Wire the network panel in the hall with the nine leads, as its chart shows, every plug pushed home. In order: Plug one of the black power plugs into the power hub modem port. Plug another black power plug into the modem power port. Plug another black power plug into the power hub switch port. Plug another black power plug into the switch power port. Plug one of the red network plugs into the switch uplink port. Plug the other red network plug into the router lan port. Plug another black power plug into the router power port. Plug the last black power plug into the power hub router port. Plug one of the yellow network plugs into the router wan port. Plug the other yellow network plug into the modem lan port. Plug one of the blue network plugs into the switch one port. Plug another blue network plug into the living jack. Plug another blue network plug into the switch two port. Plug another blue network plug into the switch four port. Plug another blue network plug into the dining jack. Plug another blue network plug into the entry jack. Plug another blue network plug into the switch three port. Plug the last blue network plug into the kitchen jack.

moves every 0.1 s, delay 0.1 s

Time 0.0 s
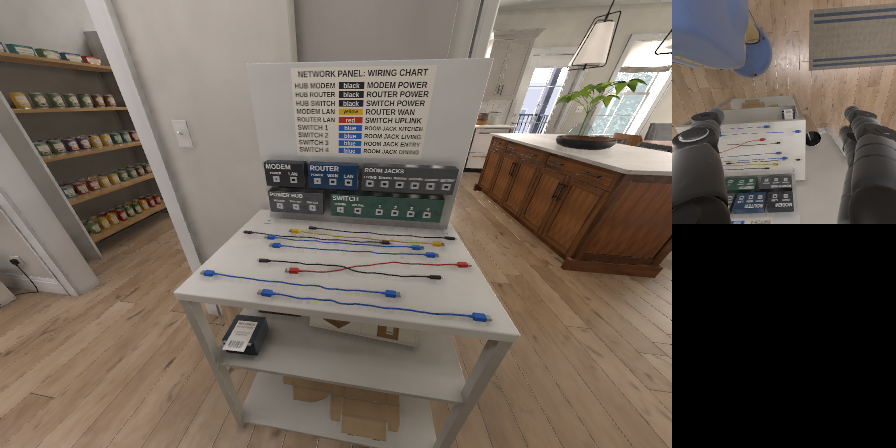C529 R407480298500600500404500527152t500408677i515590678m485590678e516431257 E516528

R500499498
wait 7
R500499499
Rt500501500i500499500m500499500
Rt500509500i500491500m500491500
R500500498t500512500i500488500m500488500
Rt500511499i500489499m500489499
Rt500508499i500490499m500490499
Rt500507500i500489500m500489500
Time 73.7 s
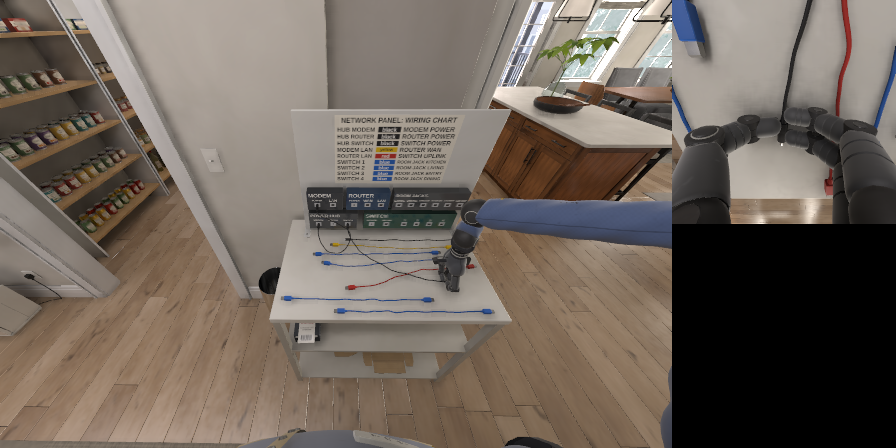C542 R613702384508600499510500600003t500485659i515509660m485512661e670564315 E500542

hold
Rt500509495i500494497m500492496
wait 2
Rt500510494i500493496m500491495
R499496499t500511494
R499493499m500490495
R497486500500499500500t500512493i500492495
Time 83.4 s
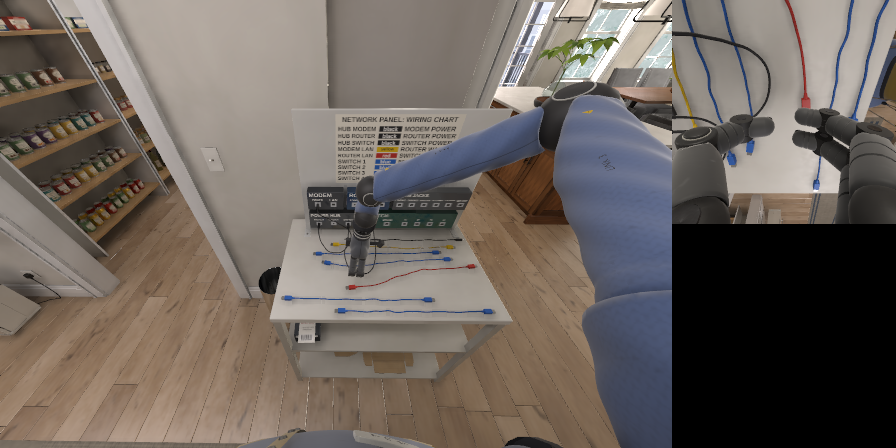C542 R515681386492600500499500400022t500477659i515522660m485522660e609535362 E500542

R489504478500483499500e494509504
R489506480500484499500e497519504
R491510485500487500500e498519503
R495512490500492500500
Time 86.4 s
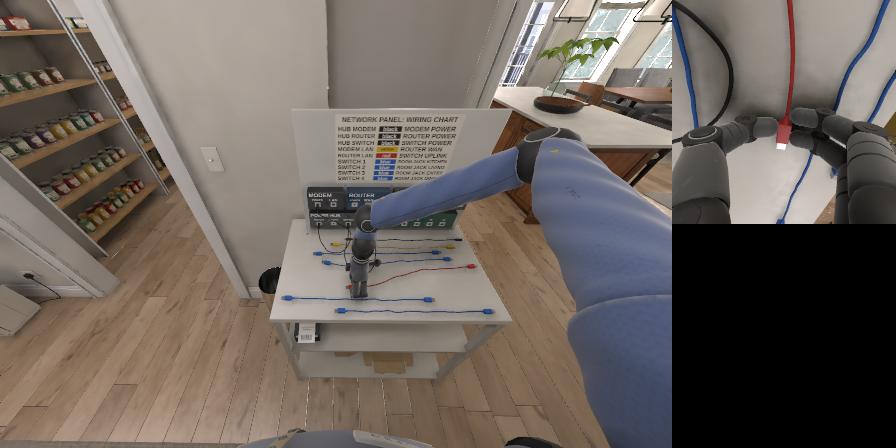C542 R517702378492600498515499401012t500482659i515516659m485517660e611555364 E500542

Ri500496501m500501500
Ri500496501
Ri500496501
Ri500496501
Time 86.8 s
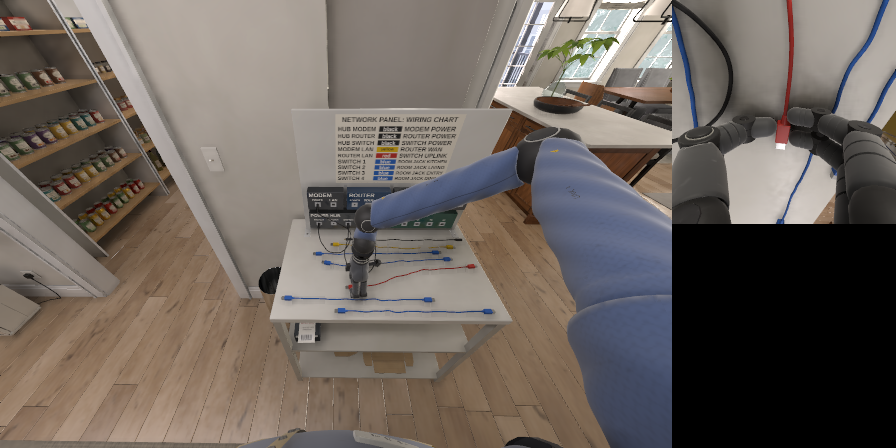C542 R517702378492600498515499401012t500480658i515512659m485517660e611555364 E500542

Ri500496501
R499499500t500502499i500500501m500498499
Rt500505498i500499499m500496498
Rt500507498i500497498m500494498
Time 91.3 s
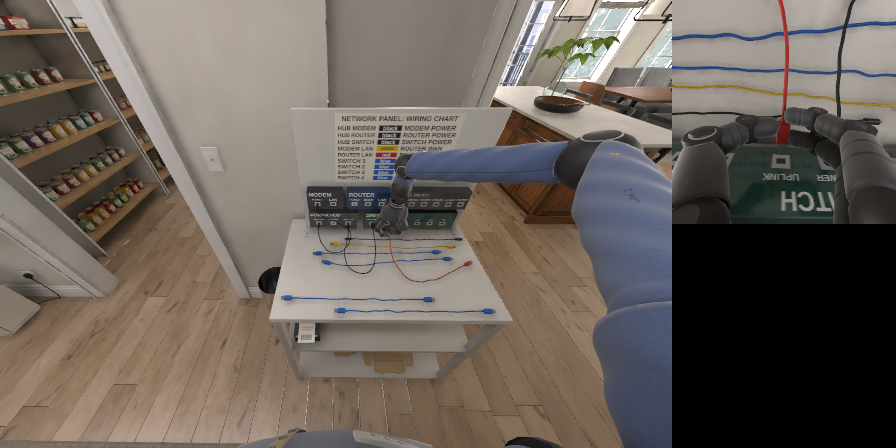C542 R559682436498599510400498502007t500483658i515509660m485516660e628554354 E500542

hold
hold
R499498505498500501500
R500498511496499501500
R500499512496499500500
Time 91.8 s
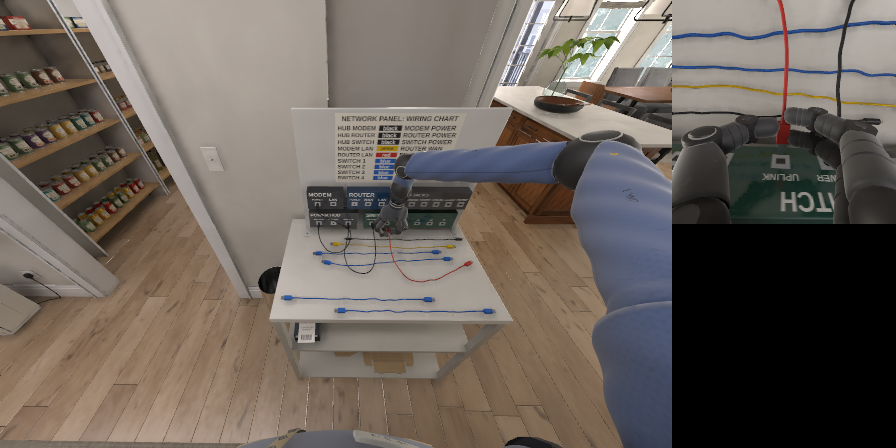C542 R559682437498600509400497502007t500483658i515509660m485516660e627554355 E500542

R499499511
R499498509e490502507
R499498507e491500506
hold
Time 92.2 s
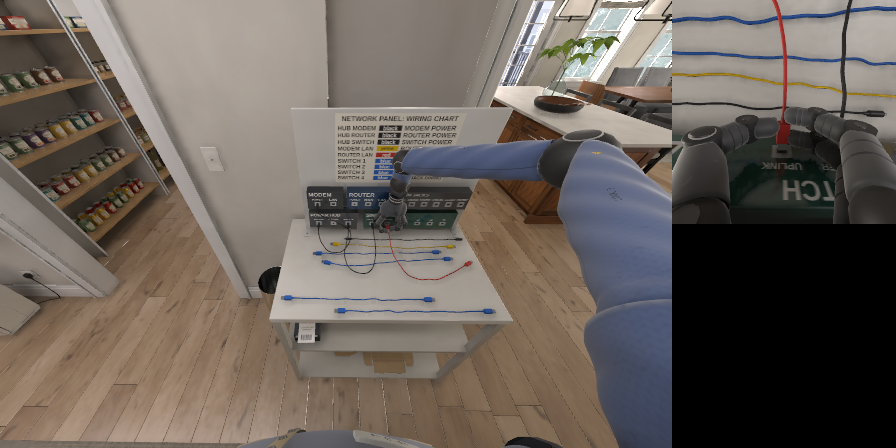C542 R559683443497600505400497501007t500483658i515509660m485516660e622554358 E500542

R499498501
hold
R499499501
hold
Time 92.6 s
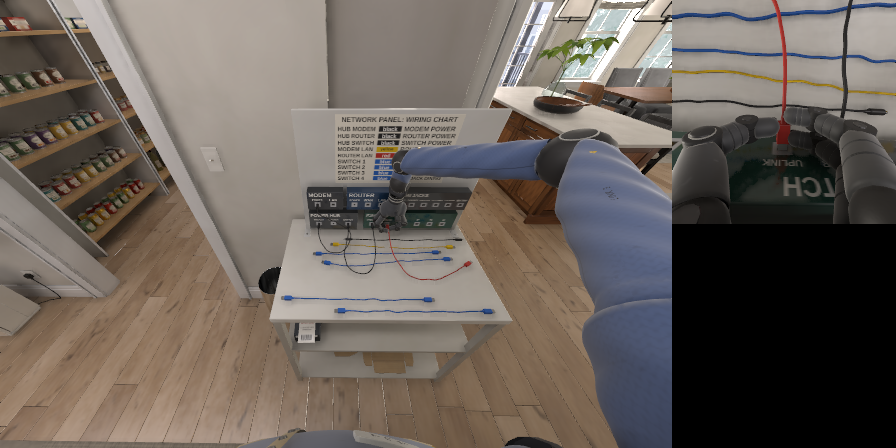C542 R559683443497600506400497501007t500483658i515509660m485516660e621554358 E500542

R499499502
R499498504
hold
R498498503
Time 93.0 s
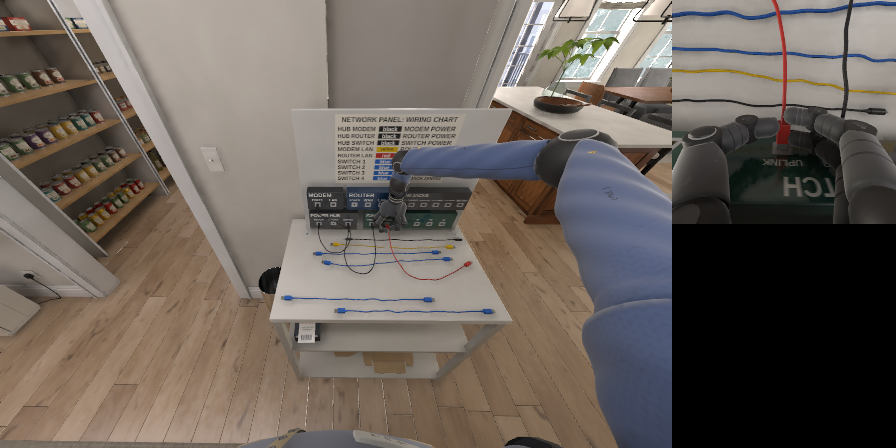C542 R559683444497600506400497501007t500483658i515509660m485516660e621554359 E500542

R498498503500500500500
R499498504
R499498505
R498498507
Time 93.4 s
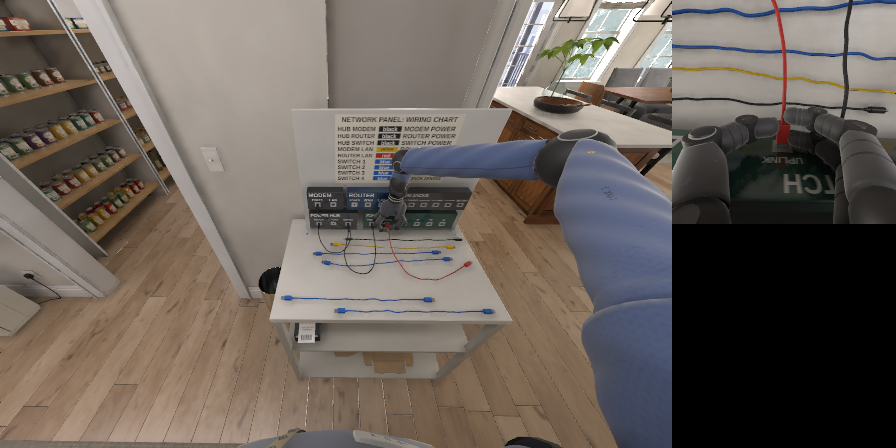C542 R559683445497600506400497501007t500483658i515509659m485516660e621554359 E500542

R499498508500499500500
R499498508
R499499508
R499498507
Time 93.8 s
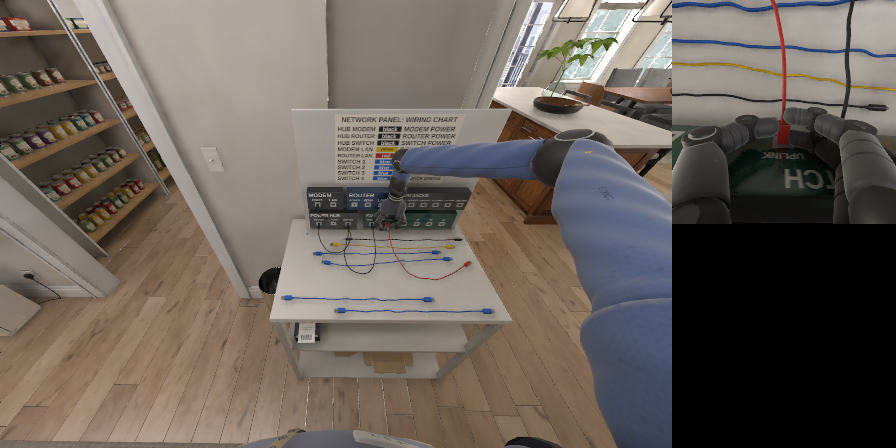C542 R559683446497600506400497500007t500483658i515509659m485516660e620555360 E500542

R499498508
hold
hold
R499498501
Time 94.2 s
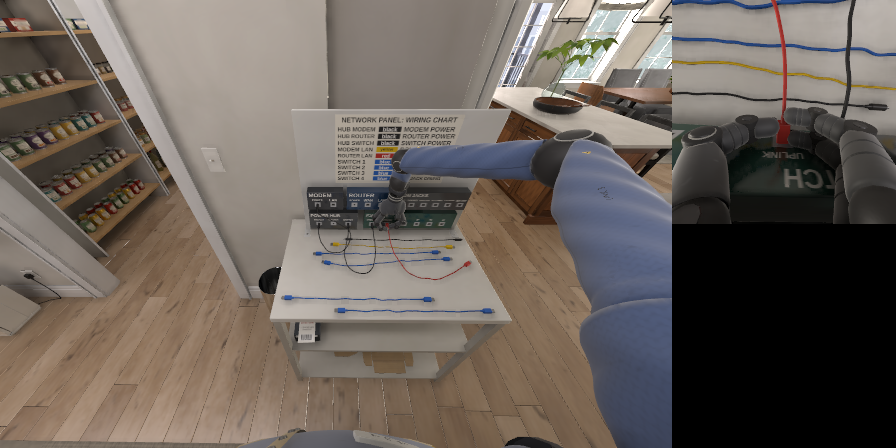C542 R559683447497600507400497500007t500483658i515509659m485515660e620555360 E500542

R499498496
R499498496t500509495i500494497m500492496
Rt500502498i500503499m500499498
R499498497t500497500i500510501m500503500
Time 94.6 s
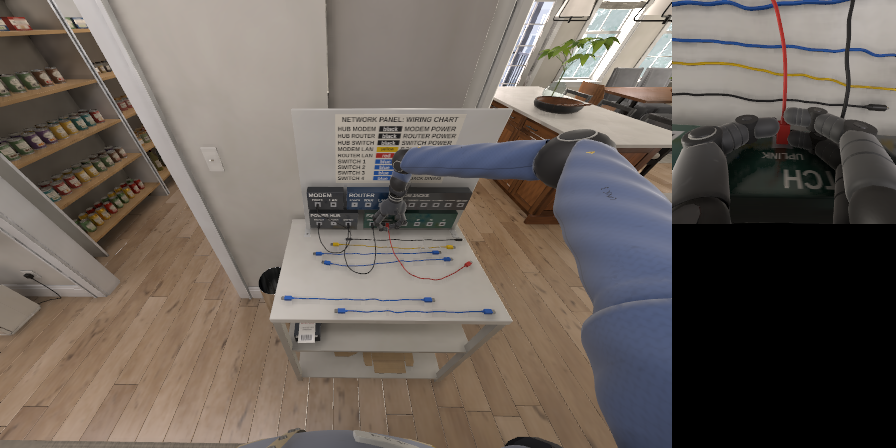C542 R559683445497600506400497500007t500483658i515509659m485515660e621554358 E500542

Rt500496500i500510501m500504500
Ri500509501
Ri500503500
hold
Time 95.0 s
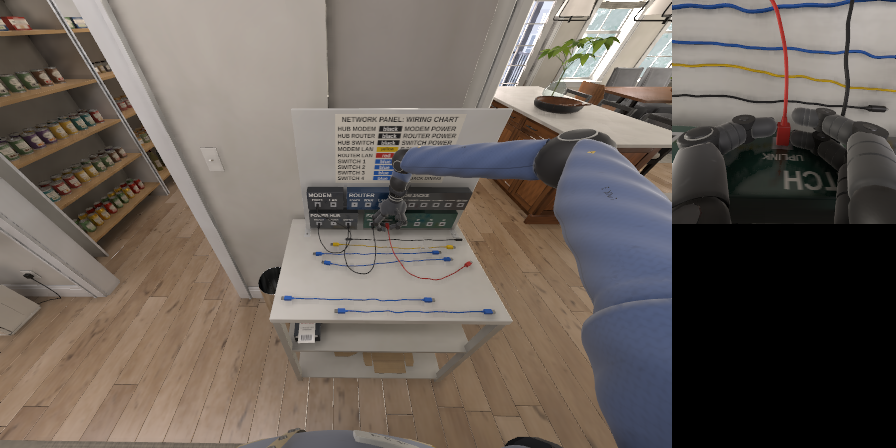C542 R559683445497600506400497500017t500479658i515519660m485519660e621554358 E500542

R499498498
R499492496t500501500
R500486492t500498500i500502500m500502500
R504485483500501500500
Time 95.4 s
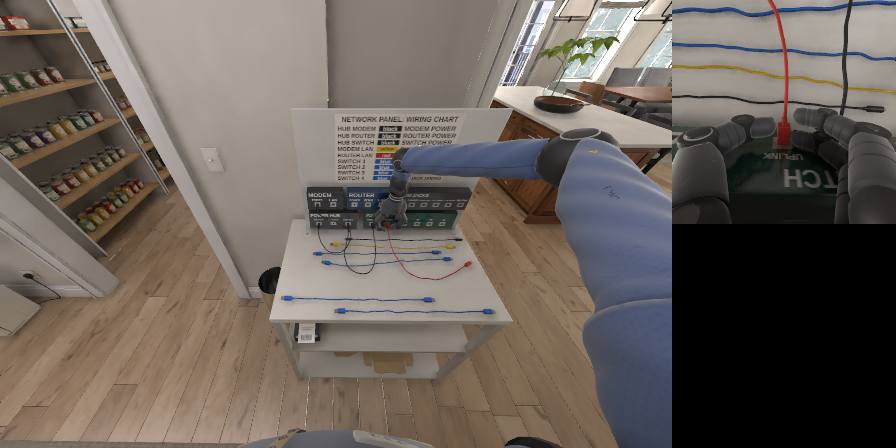C542 R559680443497600506400497500019t500479658i515520660m485520660e622553357 E500542

R512487476500503500500
R526491475500508499500e527494484
R539495477500513499500
R545499480500515500500
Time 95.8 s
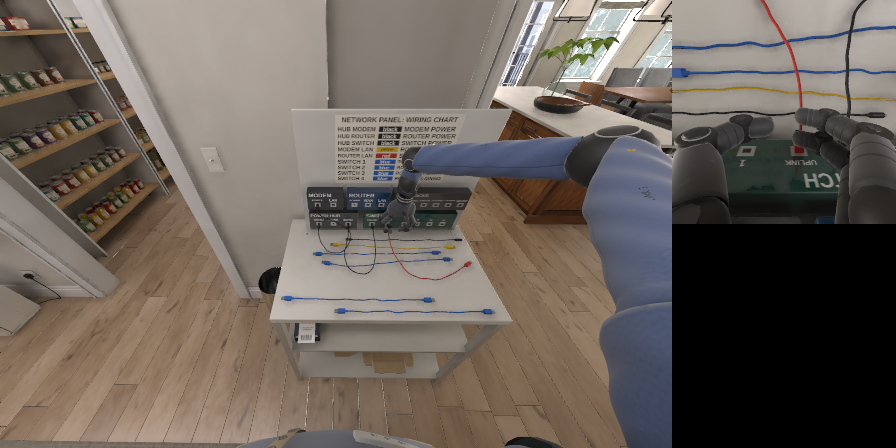C542 R570677434499600507401498511022t500477658i515522660m485522660e635551350 E500542

R548503482499516500500
R548502483499516499500e528505478
R548501484500516499500e527502477
R548501483500516499500e527504476
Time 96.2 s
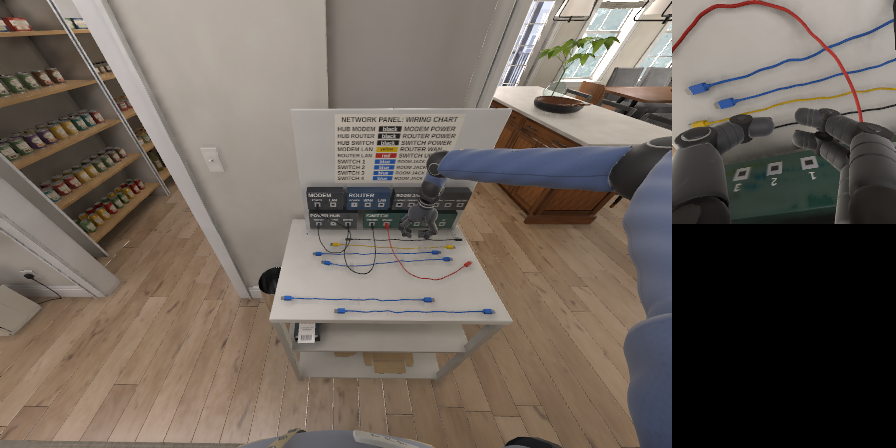C542 R591677427500600507406498535022t500477658i515522660m485522660e649550339 E500542

R549501483500516499500e524503477
R549501483500516499500e524504476
R548502483499516499500e523506477
R548502483499516499500e521506477
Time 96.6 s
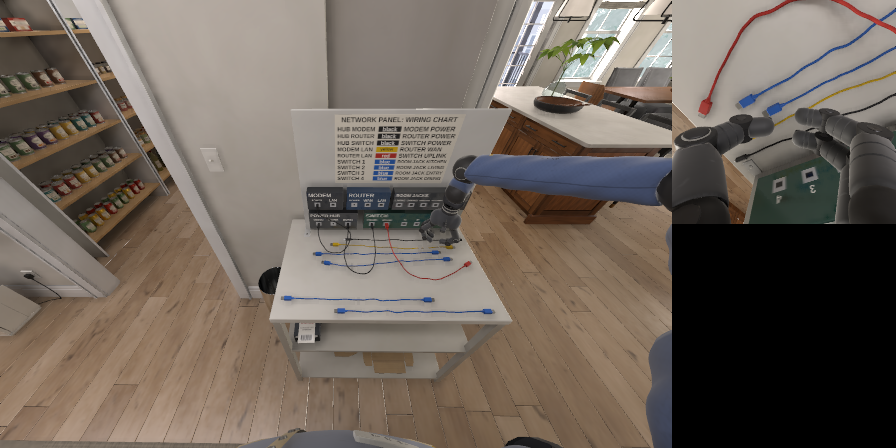C542 R613680420503600506418499557022t500477658i515522660m485522660e660553327 E500542

R548502484500516498500e519504478
R548502484500515498500
R547501484500515499500
R544504484500515499500
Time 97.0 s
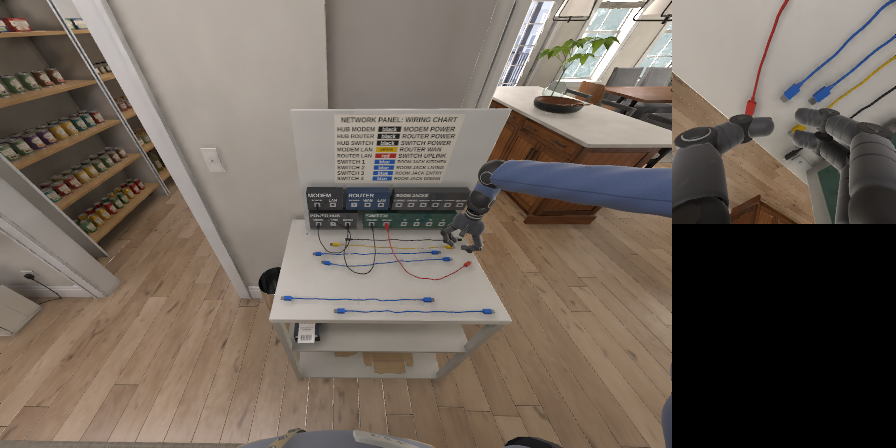C542 R634681413505600505433500574022t500477658i515522660m485522660e669554316 E500542

R540506486500514499500
R528509490499509499500
R516511493500505499500
R506507497e500503502
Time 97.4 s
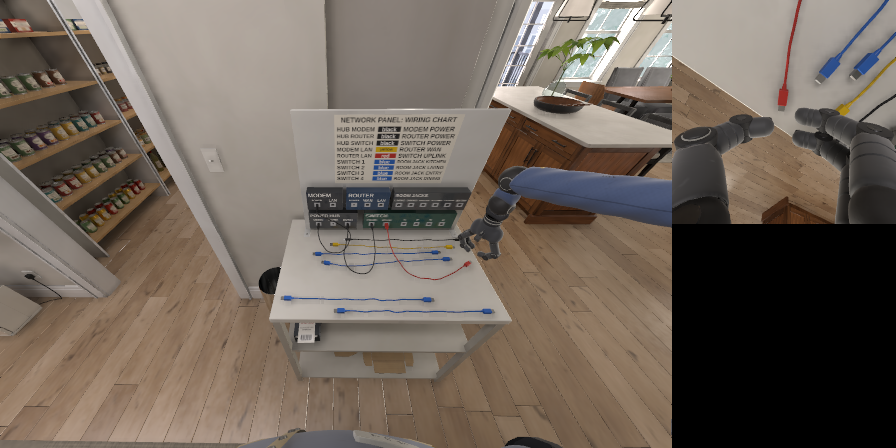C542 R647686409506600503445501583022t500477658i515522660m485522660e672557311 E500542

R501501498
R499498499500500500500
hold
R499498499
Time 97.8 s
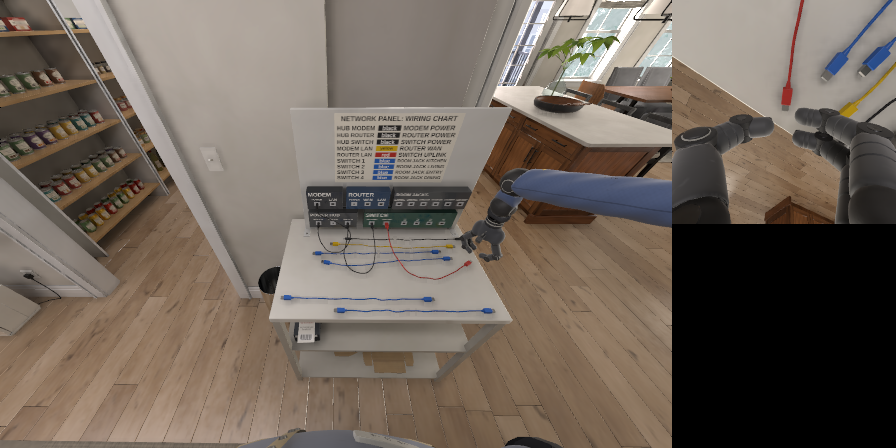C542 R648686409506600503445501584022t500477658i515522660m485522660e673556311 E500542

R498499498
R495504496
R491509494
R487515492
R486518492501499500500
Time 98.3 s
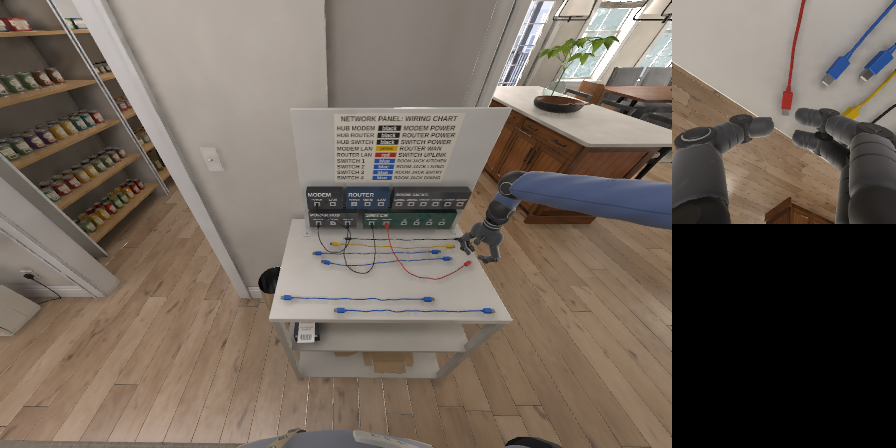C542 R646689407506600503445501584022t500477658i515522660m485522660e672558311 E500542

R490518493
R494515495
R496513497
R498511499e496505505
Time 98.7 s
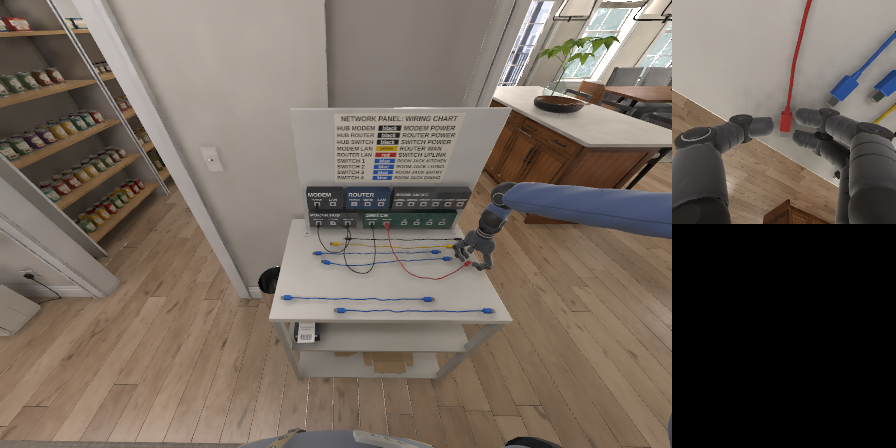C542 R642696405507600504445500583022t500477658i515522660m485522660e672561312 E500542

R499509499
R499506499
R498504498
R499500499
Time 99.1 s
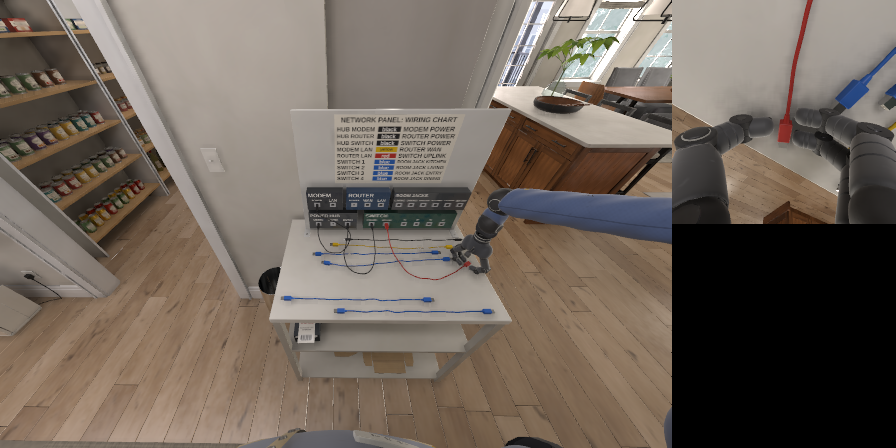C542 R642702405506600504445500583022t500477658i515521659m485522660e671563313 E500542

hold
hold
Rt500506500i500496501m500495500
hold
Rm500495500
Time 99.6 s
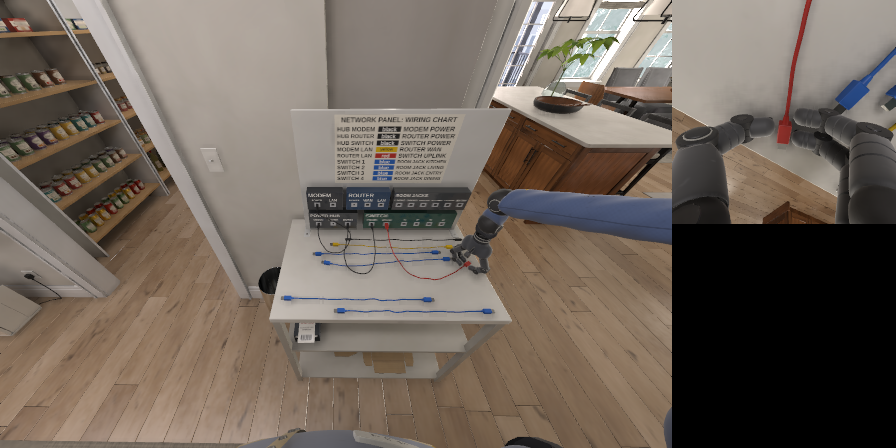C542 R642702405506600504445500583017t500480658i515519659m485519660e671563313 E500542

Rt500503500i500496501m500495500
Rt500498500i500496501m500499500
Ri500496501m500501500
Ri500496501
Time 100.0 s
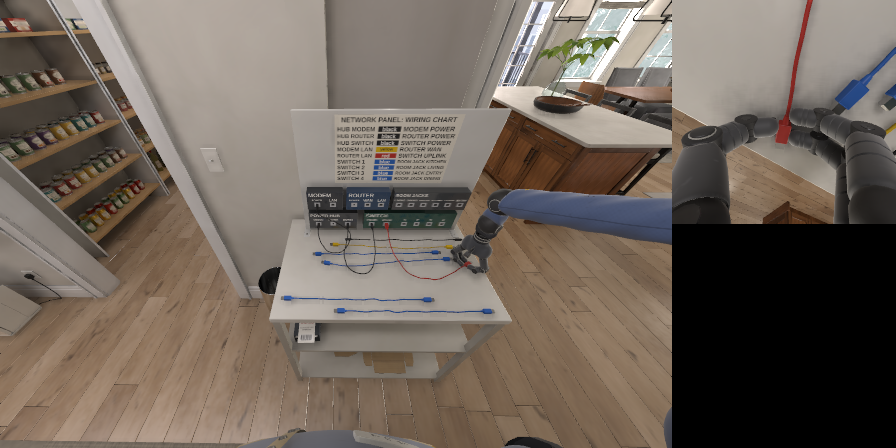C542 R642702405506600504445500583012t500481658i515515659m485516661e671563313 E500542

Ri500496501
Ri500496501
Ri500496501
Ri500496500
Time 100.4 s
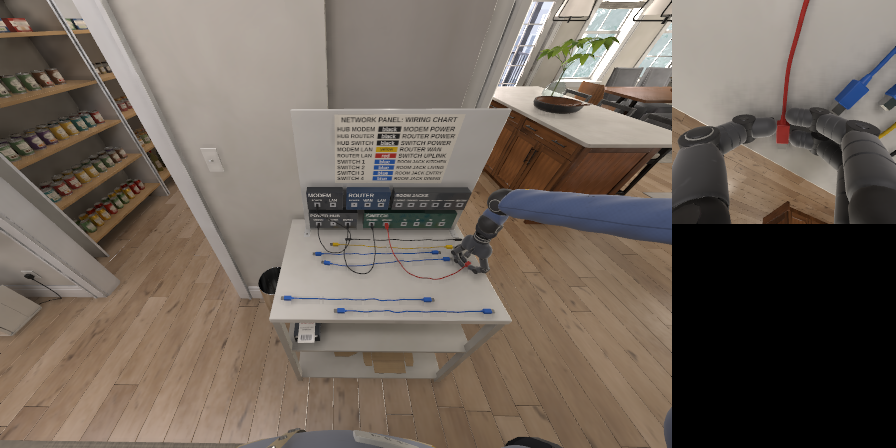C542 R642702405506600504445500583012t500480658i515510660m485518660e671563313 E500542

Rt500502500i500499500m500498499
Rt500505498i500499499m500496498
Rt500507497i500497498m500494497
Rt500507497
